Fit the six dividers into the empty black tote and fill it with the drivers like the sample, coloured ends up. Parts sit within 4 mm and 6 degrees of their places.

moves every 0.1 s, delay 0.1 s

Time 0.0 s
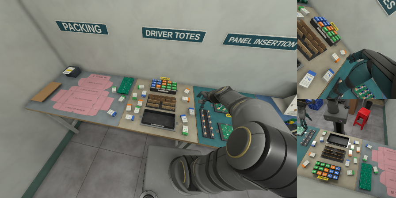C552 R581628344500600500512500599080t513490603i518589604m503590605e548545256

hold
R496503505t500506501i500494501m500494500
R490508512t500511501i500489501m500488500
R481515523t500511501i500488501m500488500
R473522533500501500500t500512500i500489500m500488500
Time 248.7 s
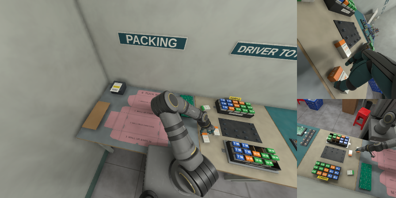C552 R602679314499598479600500496032t512508604i512570606m505536562e517582308

R500518500i500496500
Rt501503500i501497500
Rt501503500i501497499m500500499
Rt500501500i500499500m500500501
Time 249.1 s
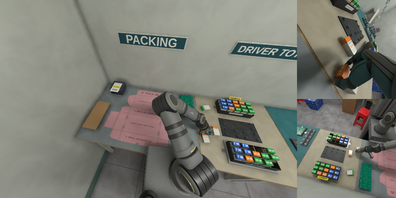C552 R602685314499598479600500496025t513513604i513565606m505536562e518586310

Rt500504500i500495500
Rt500504500m500500501
Rt500504500i500497500
Rt500502500m500500499
R501495500i500497499m500500498
R501485500
R500471500m500500498
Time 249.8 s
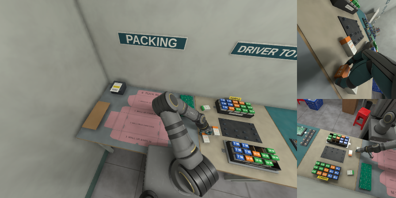C552 R602684314499598479600500496022t513515605i513563606m505536562e518586310

R500459500
R500450500501501500500
R502444500502501500500e485476474
R511445496505502499500e494475477
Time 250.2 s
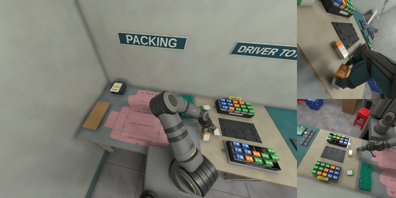C552 R602672314499598479600500496022t513515605i513562605m505536560e515579305

R526454489507503499500
R541468482508504499500
R552482478509505500500
R557491477509504499500
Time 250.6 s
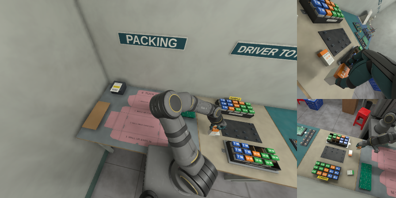C552 R609655312499599487600500493022t513515605i513562605m505536560e517569298

R559496476509504499500
R559498476508503498500
R559499476508504498500
R558499476509504498500
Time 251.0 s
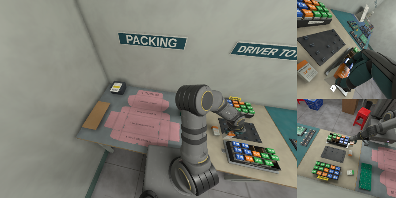C552 R628653304499600498599500488022t513515605i513562605m505536560e539561297

R558499476509504498500
R558498476509504498500
R557498476508504498500
R550498479508503498500
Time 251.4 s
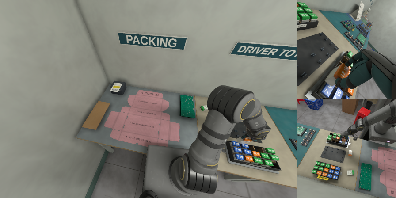C552 R649653296501600508599500483022t513515605i513562605m505536560e560558290

R538498483506502499500
R524499489504502499500
R512499494502501500500
hold
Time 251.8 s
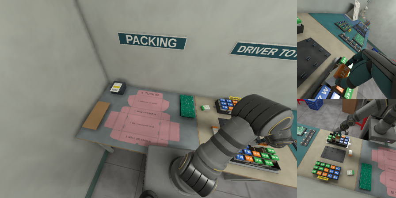C552 R664652290503599515598500480022t513515605i513562605m505536560e573559282

hold
R499500501
hold
R500503501498500502500t500507499i501494500m500500498
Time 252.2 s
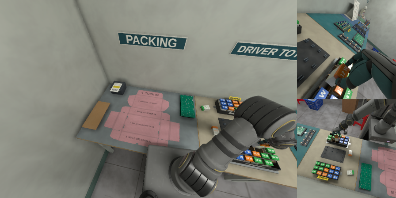C552 R665652289503599516598500480022t513515605i513562605m505536560e574559281

R503507501494500505500t500509498i501493499m500500497
R504515502493499506500i501491499
R503525502495499505500t501509498m500500497
R501532501t501509499
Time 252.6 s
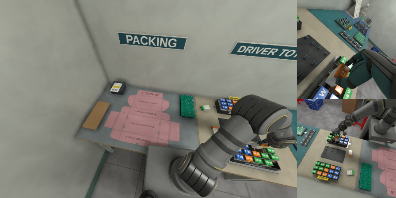C552 R665655289499599511598503480021t512516604i513562605m505536558e575562286

R499534500m500500497
R499532501
R499529500
R499521500t500504499i500495499
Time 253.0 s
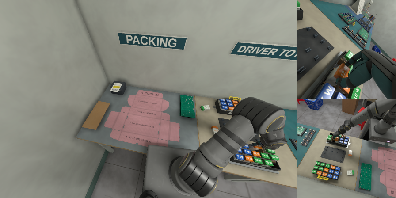C552 R665666289497599510598505480020t512516604i513562606m505537554e581567287

R499512500t500500499i500499500m500500501
Rt500499500i500501500
Rt500499500i500502500
Rt500498500i500502500
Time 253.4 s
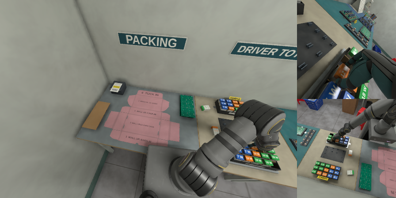C552 R665672289497599510598505480022t512515604i513563606m505536555e584570287

Ri500502500
hold
hold
hold
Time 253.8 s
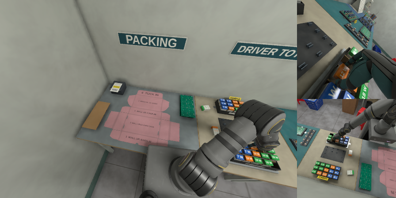C552 R665672289497599510598505480025t512513604i513565606m505536555e584570287

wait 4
R499500501
hold
hold
hold
R500489501499500500500
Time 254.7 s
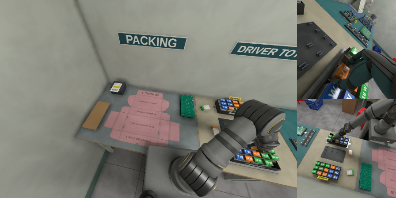C552 R665672289497599510598505480025t512513604i513565606m505536555e583570287

R499477502
R494465506498499499500m500500501
R488460511t500498501i500503500m500500504
R479462520498499499500t500496501i500505500m500500505
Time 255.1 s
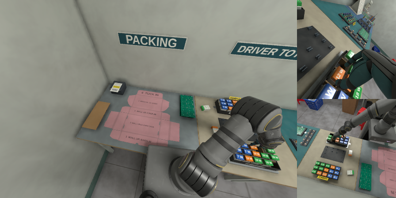C552 R664664290497600508598504481026t512513604i513566606m505536556e579567288

R470469529498499499500m500500505
R462481537497499500500m500500504
R457491542497499500500
R454497544497499500500
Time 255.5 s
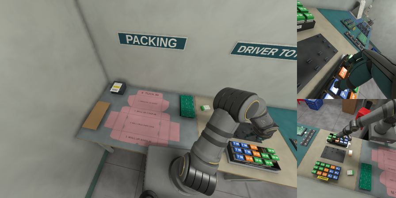C552 R653654300498600506598503482031t512509605i513570606m505536561e565562294

R453500545497499499500
R454504544498498499500
R457509542498498499500
R463520536
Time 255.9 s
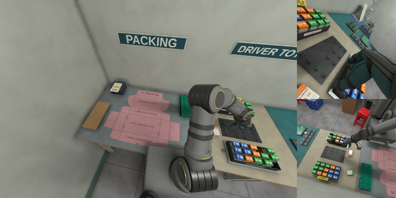C552 R637654315499600503599501483032t512509605i513570606m505536562e548565302

R470530530498499500500
R479540521498499500500
R486544514
R493542507499499499500
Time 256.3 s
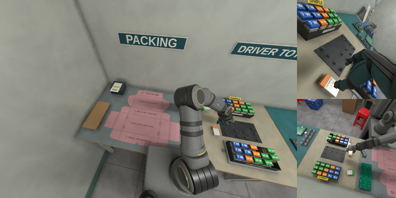C552 R627665325500600501599500485032t512509605i513570606m505536562e538573308

R497535503
R499523501
hold
hold
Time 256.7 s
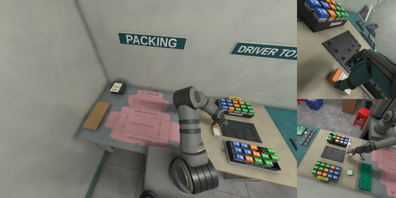C552 R626676326501600500599499485032t512509605i513570606m505536562e539581313

hold
R500507500
R500516500500500501500t501502500i500498500
R500522500t501504500i500496500
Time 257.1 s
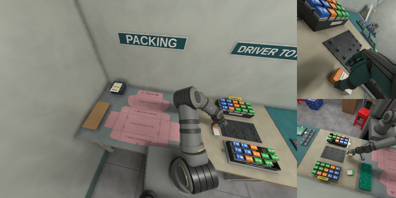C552 R626678327501600500599499485032t512509605i513570606m505536562e540581313

R500521500
R500514500t500503500i500496500
R500507500t500502499m500500499
Rt500501500m500501500
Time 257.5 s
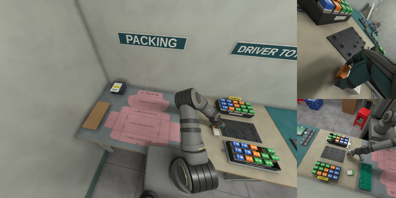C552 R626684326500600500599500485026t513512605i513566606m505536562e542585315

Rt500502499i500496499
Rt500502500m500500499
Rt500504500i500495500m500500501
Rt500501500i500499500
R500498500t500502500i500498500m500500499
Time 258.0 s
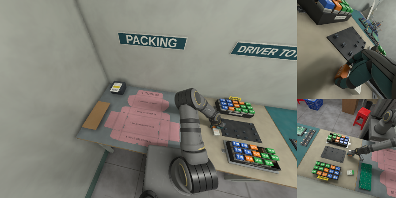C552 R626685326500600500599500485023t513514605i513563605m505537562e542585315

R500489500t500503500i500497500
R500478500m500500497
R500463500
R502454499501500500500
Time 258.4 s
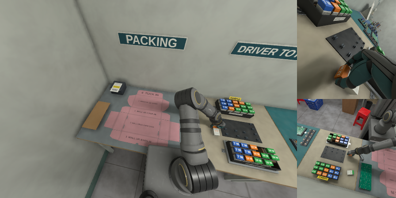C552 R626681326500600500599500485022t513515605i512562606m505537561e541583314

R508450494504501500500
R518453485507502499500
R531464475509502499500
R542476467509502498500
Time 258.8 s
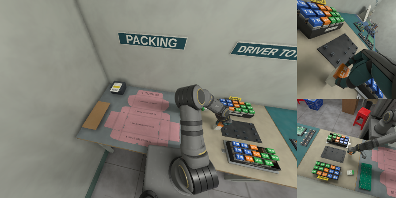C552 R628665325500600504599501485022t513515605i512562606m505537559e540573308

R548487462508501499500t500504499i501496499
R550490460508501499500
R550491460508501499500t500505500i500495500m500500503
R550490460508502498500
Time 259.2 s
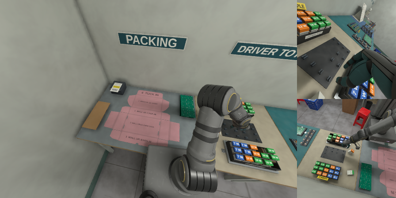C552 R643659313502599514599501483016t513519604i513558605m505537559e557562297

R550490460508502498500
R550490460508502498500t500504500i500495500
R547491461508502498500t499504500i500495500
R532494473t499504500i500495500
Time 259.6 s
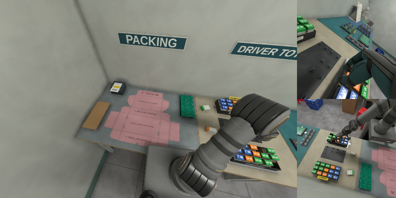C552 R660655299504597524598501481010t513522605i513554605m505537562e574559281

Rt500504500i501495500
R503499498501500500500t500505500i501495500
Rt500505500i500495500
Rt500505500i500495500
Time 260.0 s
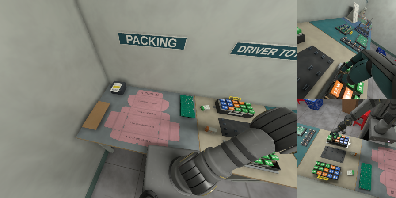C552 R669654293505596528598500480002t513527605i514548606m505537562e580560272

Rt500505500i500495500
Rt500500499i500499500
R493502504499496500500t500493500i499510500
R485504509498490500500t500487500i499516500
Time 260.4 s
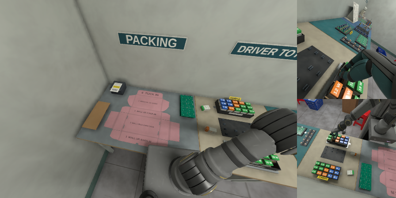C552 R669654293505596529598501480000t513532605i514544606m505537562e580560272

R472508516496481500500t500484500i499519499
R462510522495473500500t500488500
R453512526493467500500i500507500
R450512528493465499500
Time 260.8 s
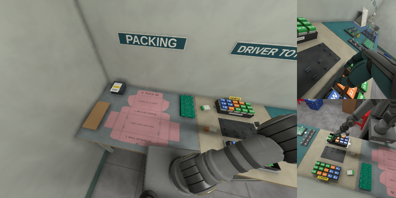C552 R660656297500597525600500499019t513517604i513562605m505537562e580558266

R448512529493465499500
R449513530494465498500
R448513530494464497500
R448514529495464497500
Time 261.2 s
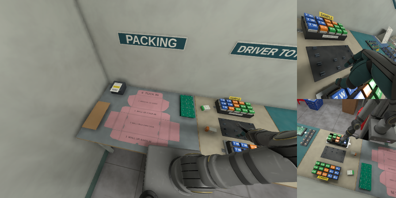C552 R643661307494599515592500540023t513515604i513564606m505537562e580556257

R448514529495464496500
R449515528495465496500
R451517527496466495500
R454519525497468495500
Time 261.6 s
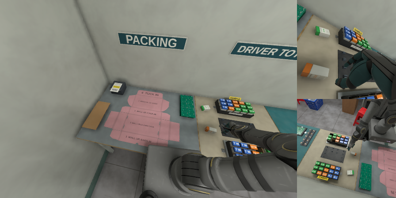C552 R625666316494600505566500575023t512514604i513564606m505537562e582558254

R464521520498473496500
R475522513498479497500
R487517507499487498500
hold
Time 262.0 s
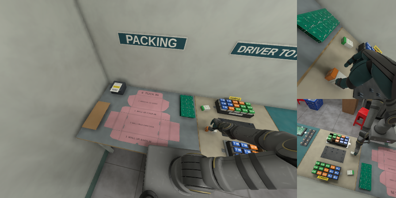C552 R611673323499600500537500593023t512514604i513564606m505537562e588562255

R499502501500498500500
hold
hold
R500508500
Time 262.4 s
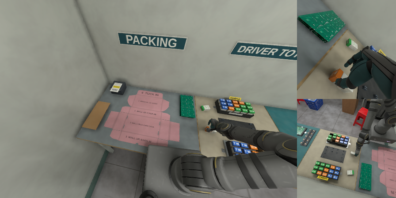C552 R610675324500600500531500595023t512514604i513564606m505537562e589564256

R501516500t500504500i500497500
R501522501t500503500
R501521501t500503500m500500499
R500515500t500501500m499500500
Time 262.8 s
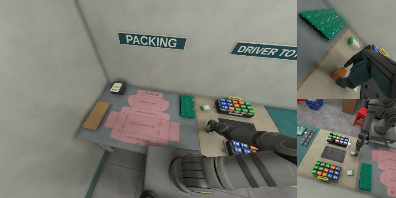C552 R610679324500600500531500595020t513517604i513562606m505537562e592567257

Rt500502500i500497500m500500499
Ri500498500m500500501
Rt500502500i500497500m501500500
Rt500502500m500500499
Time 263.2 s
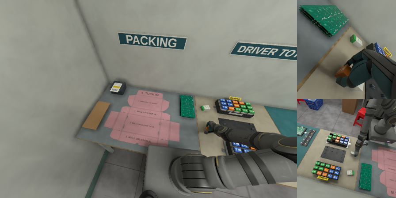C552 R610683324500600500531500595017t513519604i513560606m505537562e594570258

Rt500504500i500495500m500500501
Rt500505500i500494500
Rt500505500i500494500m500500501
Rt500502499i500497499m500500499
R500500501i500498499m500500498
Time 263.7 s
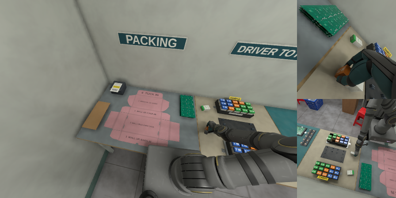C552 R610683324500600500531500595013t513521605i513556606m505537562e594570259

hold
Rm500500498
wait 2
R500489500
R500476501
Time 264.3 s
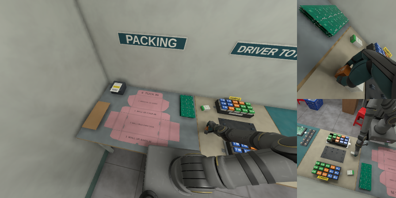C552 R610683324500600500531500595013t513520604i513556606m506537560e594570259

R500461500
R500452501
R500445500
R500443500
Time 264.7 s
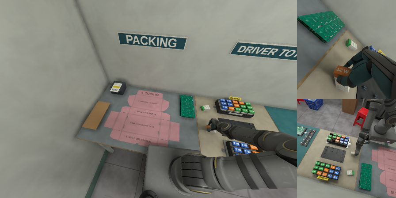C552 R610672324500600500531500595013t513521604i513556606m506537560e588563254

R500451500
R500464500
R500480501
R501491501500500500500
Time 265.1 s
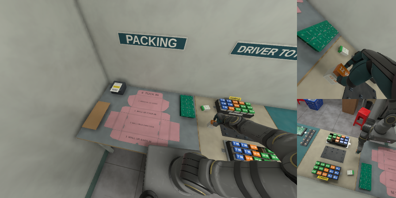C552 R610654324500600500531500595013t513521604i513556606m506537560e577555247

hold
hold
hold
B498497500
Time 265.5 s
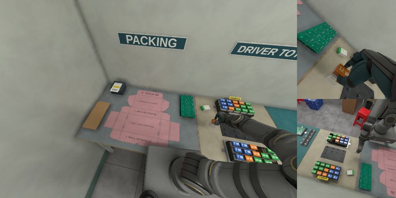C552 R610652324500600500531500595013t513521604i513556606m506537560e576555246

B493488500
B486474500
R502500499 B479461500
B474451500
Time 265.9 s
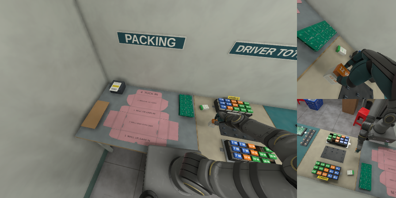C552 R611652324500600500531500595013t513521604i513556606m506537560e577555245

B471446500
B471445500
B473449500
B477456500
